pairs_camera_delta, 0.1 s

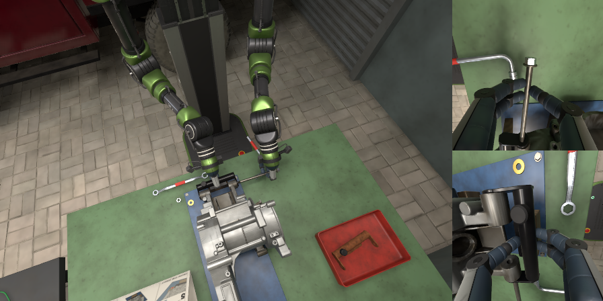R -40 121 855, 14 64 75, -29 -70 65, 21, tips 0 -19 144, 12 19 146, -12 19 146. L 159 86 851, 8 56 82, 30 78 -56, 3, tips 0 10 143, 12 -11 145, -12 -10 145. Base. Camera 1682, -5 -44 -90

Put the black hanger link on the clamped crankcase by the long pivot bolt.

R: position x=+0 y=-1 z=-2 rotation rx=+0.0 ry=+0.1 rz=+0.0 grip=-15 thumb thumb_x=+0 thumb_y=+26 thumb_z=-13 index index_x=+0 index_y=-20 index_z=-8 middle middle_x=+0 middle_y=-20 middle_z=-8 | L: position x=+2 y=+0 z=+0 rotation rx=-0.2 ry=-0.4 rz=+0.2 grip=-3 thumb thumb_x=+0 thumb_y=-21 thumb_z=-11 index index_x=+0 index_y=+17 index_z=-8 middle middle_x=+0 middle_y=+20 middle_z=-11 | base forward=+0 left=+0 turn_left=+0.0
